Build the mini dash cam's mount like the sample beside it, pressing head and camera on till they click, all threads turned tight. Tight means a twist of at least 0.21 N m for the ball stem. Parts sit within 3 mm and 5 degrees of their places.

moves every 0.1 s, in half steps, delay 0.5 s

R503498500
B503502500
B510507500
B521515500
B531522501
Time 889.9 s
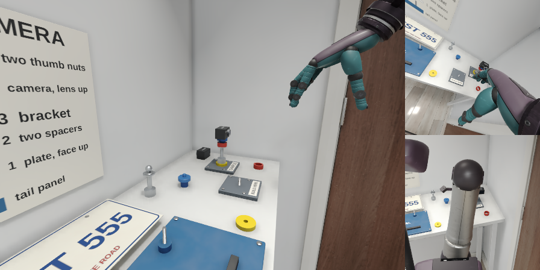C513 R562505349500600500419500558096t515488623i521606624m504606625r487607622l472604602e639395297

R493502500 B540529501
B546533501
B551536500
B553537501
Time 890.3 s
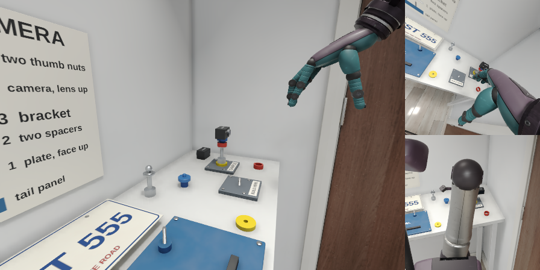C513 R558504349500600500419500558096t515488623i521606624m504606625r487607622l472604602e635395296

B553538501
B550536501
B545533500
B539528500
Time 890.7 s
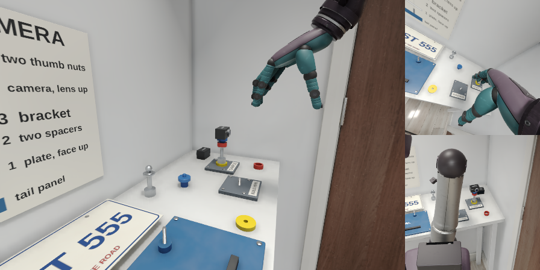C513 R533505349500600500419500558096t515488623i521606624m504606625r487607622l472604602e611395297

B532522501
B523516501
B512508500
hold
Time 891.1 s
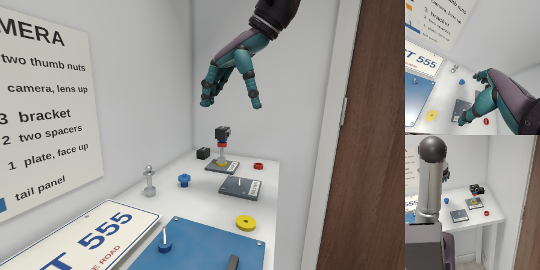C513 R506505349500600500419500558096t515488623i521606624m504606625r487607622l472604602e585395296

hold
hold
hold
hold
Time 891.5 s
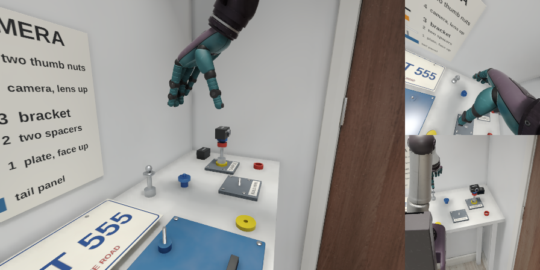C513 R493505349501600500418501558096t515488623i521606624m504606625r487607622l472604602e572395296

hold
hold
hold
Rm500499500
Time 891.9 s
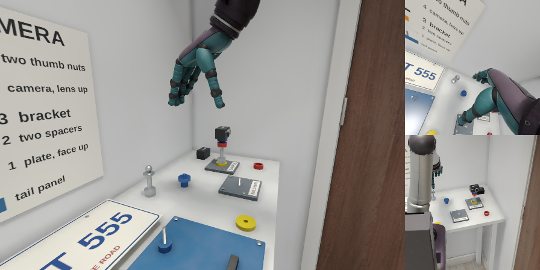C513 R494505349500600500419500558096t515488623i521606624m504606625r487607622l472604602e572395297

Ri498500500m500485500r500492501l500499501
Ri496500500m500453485r500462496l502480507
Ri495500500m501446465r502438471l505448498
Rm502461454r503449450l507439471
Ri498500500m502484466r503476452l505461452
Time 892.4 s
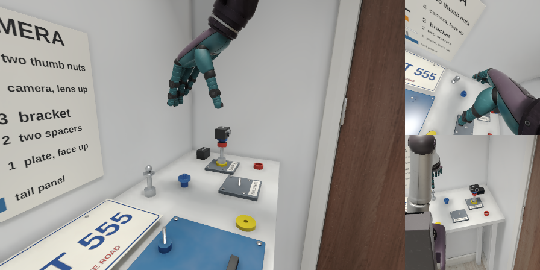C513 R494505349500600500419500558096t515488623i521606624m504606625r487607622l472604602e572395297

Rm501495484l502488465
Rr500500492l500501484
Rr500500498l500501496
R509508494500498500500t500511501i500489501m500500499l500501497
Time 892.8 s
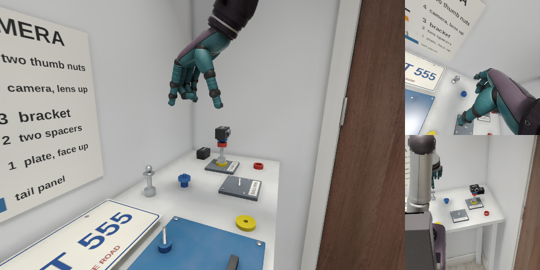C513 R494505349500600500419500558073t515488623i516604624m505548591r489544592l477550598e572395297

R524524488500492500500
R541548478500488500500t500512500i500487499
R559574467500484500500t500510496i500487488
R570596460500482500500t500512490i500486483
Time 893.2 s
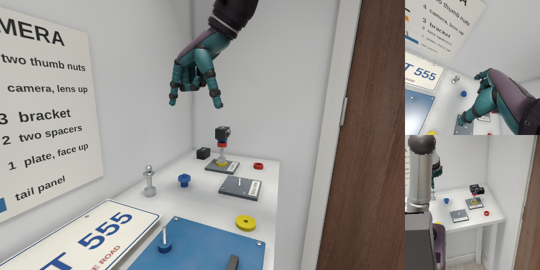C513 R494505349500600500419500558072t515488623i515606624m506543575r490540567l478539561e572395297

R576612454500482500500t501513486i500492489
R576622454499482502500t501513496i501492501m500500499r500501498l501500499
R574628458499484502500t499500496i500500498m500501500r500501500l501500500
R567632463500484500500t499504497i500496498m500500499r499500500
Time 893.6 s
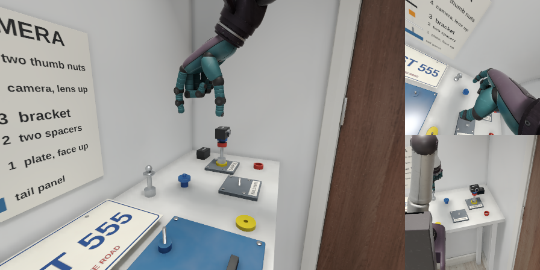C513 R499511346501600500415500553047t515503623i515586622m506543574r490540566l478539560e575395300

R558636469500486500500t501515492i502487493m500500498r500500498l500500498
R546630475501488498500t500501499i500499499m500499500r500499500l500499500
R533614482500490500500t500494498i499507499m500500501r500500501
R520590490l500500501
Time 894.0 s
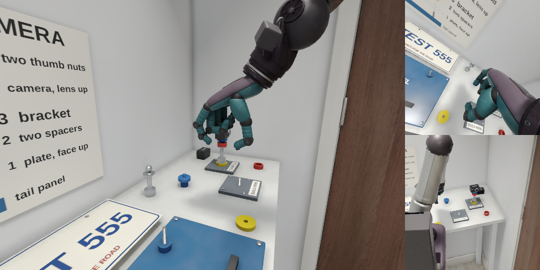C513 R512531339500600500410500544028t516517614i516576612m506544574r490541565l479539559e577402318

R509562494500496500500e489572562
R504538498e491544536
Re495522516
hold
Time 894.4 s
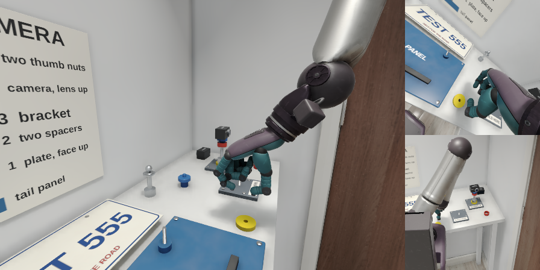C513 R519551335500600500407500538019t516523609i517571608m506543573r490540565l479539559e575414337

hold
hold
hold
hold
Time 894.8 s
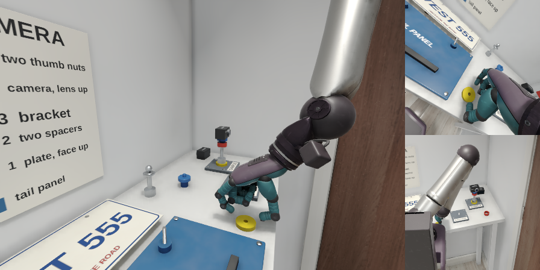C513 R521562334500600499407500536030t516516608i516578608m506544574r490540566l479539560e572429351

R501498498
R501496498
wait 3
R501500498
R503504500
R503508500
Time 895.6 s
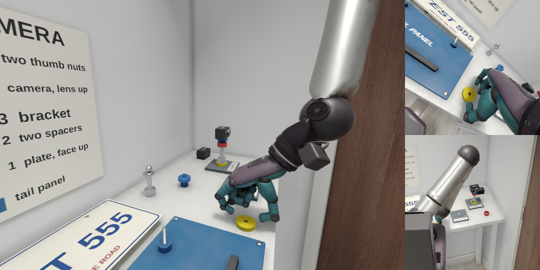C513 R521561334500600500407500536030t516516607i516578608m506544574r490540566l479539560e572428351

R503510500
R501512498
R501512498
R501512498
R501512498
R501512498
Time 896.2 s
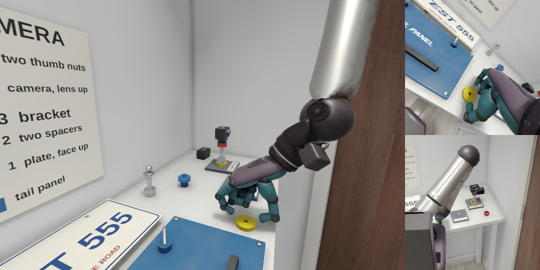C513 R521562334500600500407500536030t516516607i516578608m506544574r490540566l479539560e572430352

R501512498
R500510500
R501498498
hold
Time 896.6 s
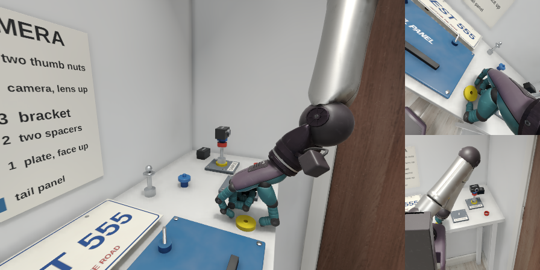C513 R521564334500600499407500536030t516516607i516578608m506544574r490540566l479539560e571432353

hold
Rt501500500
hold
hold
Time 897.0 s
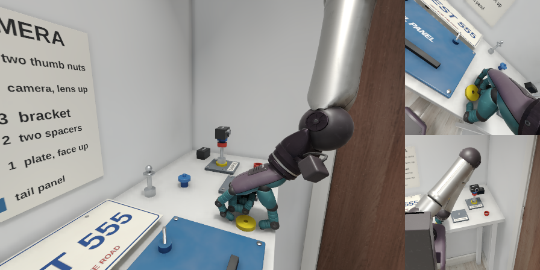C513 R521566334500600500407500536030t515516607i516579608m506544574r490540566l479539560e571433354

R502502501t500502499i500495500
Rt500504499
R503504500t500505499i500495500
Rt501505500i501495500
Ri501495500
Rt500499500i500500501
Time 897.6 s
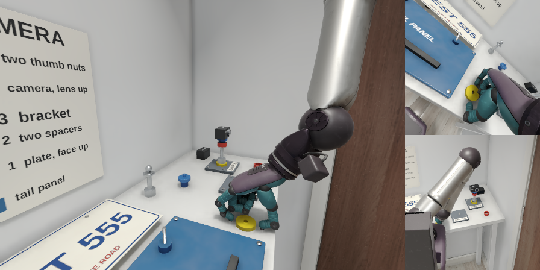C513 R521566334500600500407500536030t516516607i516578608m506544574r490540566l479539560e571433354

Rt499500500i500499500r500500499l500500499
Rt499503499i500496499m500500497r500500497l501500497
Rt500503499
R501500498t501505499i501495499m500500497r500500497l501501497
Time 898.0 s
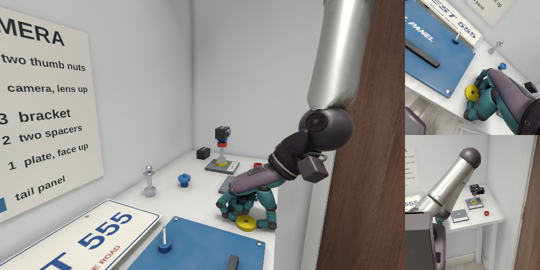C513 R521566334500600500407500536022t517521606i517572607m506544574r490540566l479539560e571434354

Rm500500497r500500497
Rm500500497r500500497l500500498
R501496498m500500497r500500497l500500498
R501486498
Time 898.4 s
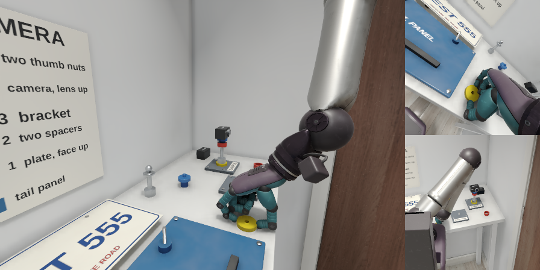C513 R521566334500600500407500536021t516521606i517571607m506544572r490540564l479539558e571434354

R502474504503504500500m500500497r500501497l500501498
R502460511503510500500
R505452534500518500500m500500497l500501498
R508446566500530500500m500501498r500501499
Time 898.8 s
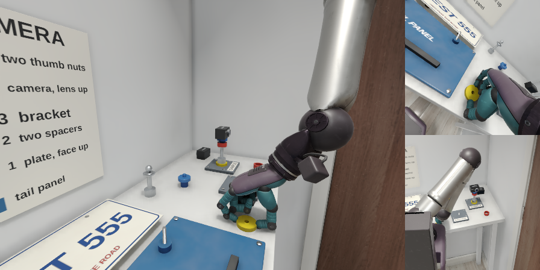C513 R521566334500600500407500536021t517522606i517571607m506544568r490540561l479540555e571434354

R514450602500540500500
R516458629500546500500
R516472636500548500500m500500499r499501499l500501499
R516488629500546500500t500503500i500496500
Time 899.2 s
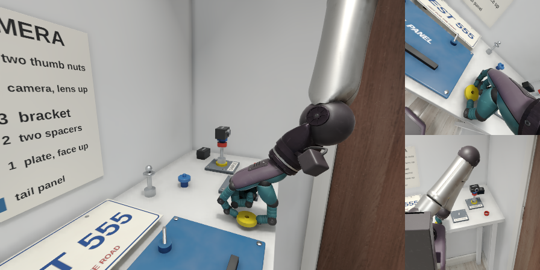C513 R521562335500600500408500539021t517522606i517571607m506544565r490541558l478541553e572427349

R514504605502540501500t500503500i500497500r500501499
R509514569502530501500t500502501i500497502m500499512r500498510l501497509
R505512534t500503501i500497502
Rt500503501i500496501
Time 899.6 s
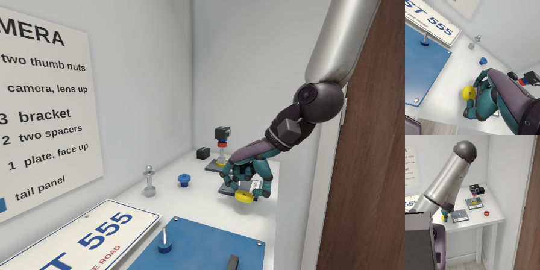C513 R523554352500600500419500558016t517525606i518567606m506545563r490542557l478541551e576419342

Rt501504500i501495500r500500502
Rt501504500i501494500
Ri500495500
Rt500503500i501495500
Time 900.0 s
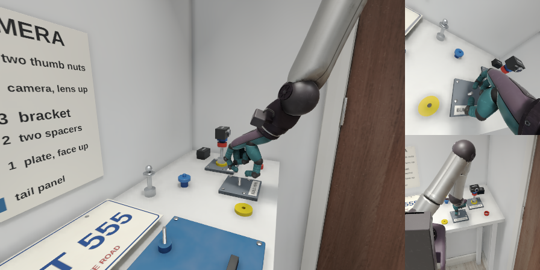C513 R525554369500600500433500575010t517528606i518564608m506543569r490540562l479540556e574420343

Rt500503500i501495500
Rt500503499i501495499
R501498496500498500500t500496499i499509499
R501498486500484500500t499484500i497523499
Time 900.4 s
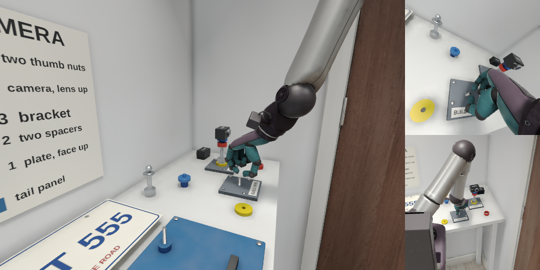C513 R525555370500600500435500576003t518533607i519557608m506544575r490540566l479539560e573420344

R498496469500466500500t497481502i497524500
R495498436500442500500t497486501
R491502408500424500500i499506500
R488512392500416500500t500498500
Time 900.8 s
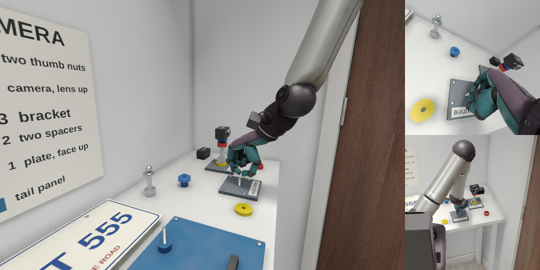C513 R525555370500600500434500576000t518536606i519552608m506544575r490540566l479539560e573420344

R488522392500416500500t501499500
R491532418500432500500
R493536445499450502500
R496528472499472502500
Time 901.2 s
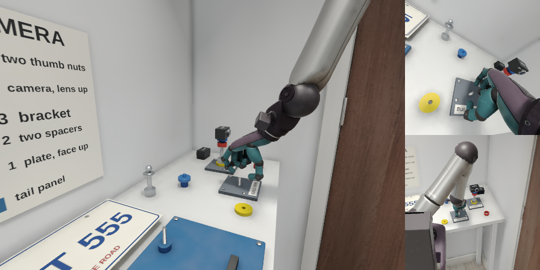C513 R524555364500600500420500560028t515517608i516577608m506544575r490540566l479539560e582422345

R500514487499486502500
hold
hold
R501500498
